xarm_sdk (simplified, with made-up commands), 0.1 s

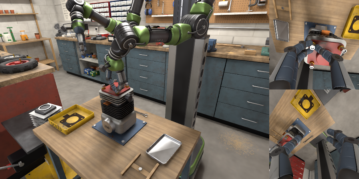R 535 -335 384, 0 0 -100, -59 -81 0, 70, tips 0 -45 145, 12 43 147, -12 43 146. L 585 -60 252, 3 1 -100, 3 -100 -1, 2, tips 0 8 145, 12 -12 147, -12 -9 147. Base. Camera 1027 395 549, -70 -56 -44, -61 79 -4
right.set_servo_cartesian([534.8, -334.8, 384.4, -179.9, -0.1, -36.3])
right.set_gripper_position(473)
right.move_thumb(0.0, -44.7, 145.3)
right.move_index(11.5, 42.8, 146.8)
right.move_middle(-11.5, 42.6, 146.5)
left.set_servo_cartesian([585.4, -59.7, 252.2, -179.6, -1.5, 2.0])
left.set_gripper_position(13)
left.move_thumb(0.0, 8.5, 144.9)
left.move_index(11.5, -12.2, 147.1)
left.move_middle(-11.5, -8.8, 146.9)
base.move(0.0, 0.0, 0.0)

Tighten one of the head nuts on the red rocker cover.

right.set_servo_cartesian([534.9, -334.6, 384.4, -179.9, -0.1, -36.3])
right.set_gripper_position(475)
right.move_thumb(0.0, -44.8, 145.3)
right.move_index(11.5, 43.1, 146.9)
right.move_middle(-11.5, 42.9, 146.5)
left.set_servo_cartesian([585.9, -59.9, 253.4, -180.0, -1.8, -9.5])
left.set_gripper_position(0)
left.move_thumb(0.0, -8.4, 135.9)
left.move_index(11.5, 6.1, 139.1)
left.move_middle(-11.5, 5.2, 140.5)
base.move(-0.1, 0.0, 0.0)
